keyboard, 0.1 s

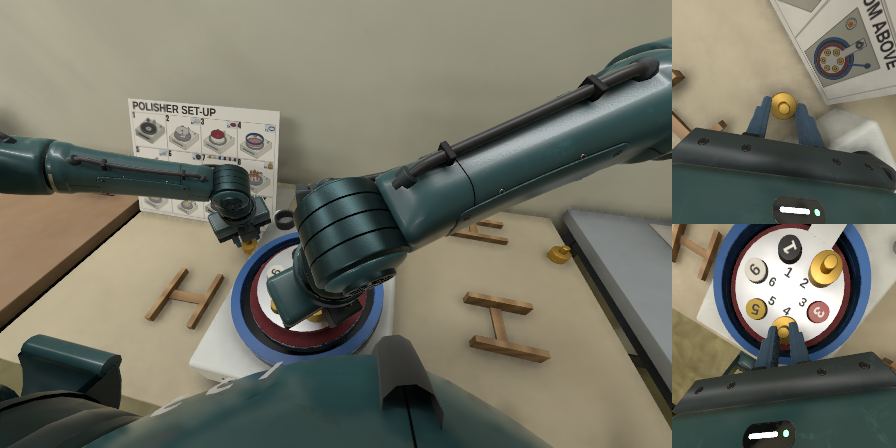R -29 316 170, -18 94 29, 84 0 54, 15. L -215 444 396, -18 94 29, 84 -1 54, 34. Base. Head 12 45. Camera 1266, 0 71 71, 100 0 0

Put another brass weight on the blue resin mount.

R> f1 w1 x15
